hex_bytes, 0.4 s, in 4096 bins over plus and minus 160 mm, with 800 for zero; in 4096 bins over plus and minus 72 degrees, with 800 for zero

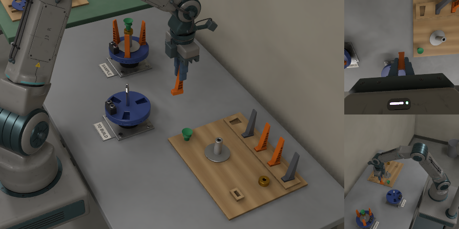R 58 932 1200, 1 100 0, 48 0 -88, 16. Base. Camera 1113, 2 67 74, 100 -4 0

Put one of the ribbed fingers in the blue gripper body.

4805BD8808057FD80FFFF800800800
